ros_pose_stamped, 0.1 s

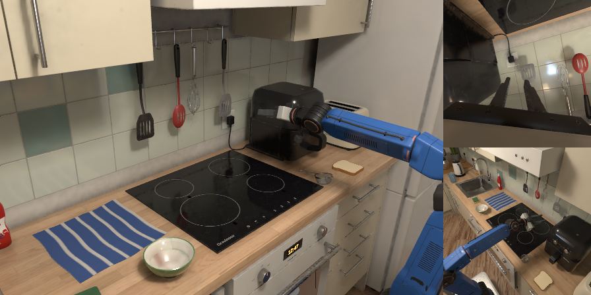R 916 -109 253, 97 -15 -21, 22 91 35, 38. Camera 8 1046 717, 65 -65 -39, -70 -71 1
pose: {position: {x: 0.9162, y: -0.1087, z: 0.2530}, orientation: {x: 0.199, y: 0.751, z: 0.065, w: 0.626}}
gripper: {position: 0.0384}

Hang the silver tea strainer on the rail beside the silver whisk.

pose: {position: {x: 0.8946, y: -0.1231, z: 0.2308}, orientation: {x: 0.342, y: 0.734, z: 0.135, w: 0.571}}
